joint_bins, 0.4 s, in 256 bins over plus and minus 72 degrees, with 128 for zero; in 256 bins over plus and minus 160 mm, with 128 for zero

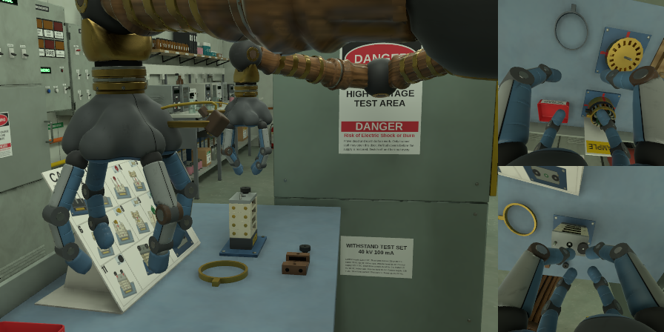R joints 39 76 -81 95 77 -100 166, 723 -177 1045, 0 0 -100, -37 -93 0, 36, tips 0 -28 178, 27 -3 178, 3 28 178, -28 3 178. L joints 87 84 -86 113 86 -96 4, 539 541 1079, 0 0 -100, -93 37 0, 99, tips 0 59 179, 60 0 179, 0 -59 179, -59 0 179. Torso joints 387. Camera 154 1022 1274, 42 -89 -17, -91 -42 -2

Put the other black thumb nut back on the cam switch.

135 129 124 145 132 128 82 51 128 128 128 128 128 128 127 128 128 128 127 128 128 128 128 128 128 128 128 130 128 128 128 128 128 128 128 128 128 128 128 128 128
